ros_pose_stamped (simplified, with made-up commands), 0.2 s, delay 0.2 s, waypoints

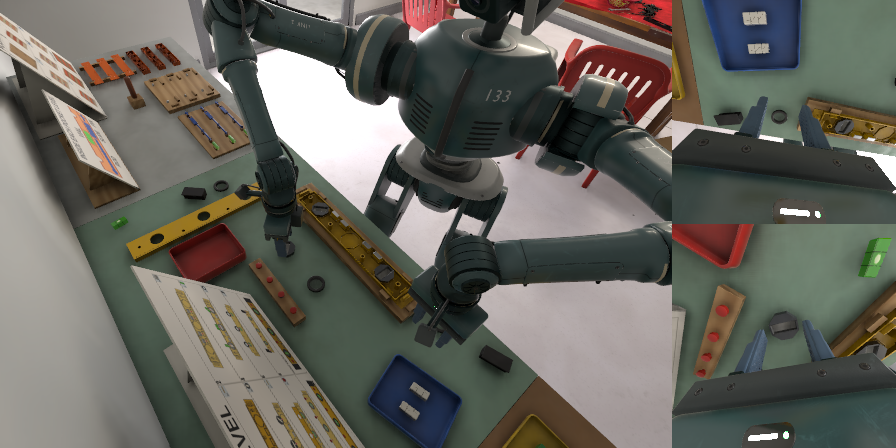R 403 -228 35, 0 1 -100, -90 -43 0, 51. L 458 136 113, 0 -1 -100, -34 -94 1, 45. Base. Camera 776 105 707, -56 -30 -77, -52 85 5
right_pose: {position: {x: 0.4031, y: -0.2278, z: 0.0345}, orientation: {x: -0.845, y: 0.535, z: 0.005, w: 0.004}}
right_gripper: {position: 0.0508}
left_pose: {position: {x: 0.4585, y: 0.1363, z: 0.1130}, orientation: {x: 0.985, y: -0.171, z: 0.000, w: 0.003}}
left_gripper: {position: 0.0448}
base: {forward: 0.0000, left: 0.0000, turn_left: 0.000}

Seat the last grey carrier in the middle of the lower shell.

right_pose: {position: {x: 0.4033, y: -0.2281, z: 0.0171}, orientation: {x: -0.845, y: 0.535, z: 0.008, w: 0.006}}
left_pose: {position: {x: 0.4585, y: 0.1362, z: 0.1129}, orientation: {x: 0.986, y: -0.167, z: -0.002, w: -0.001}}
base: {forward: -0.0004, left: 0.0003, turn_left: 0.000}
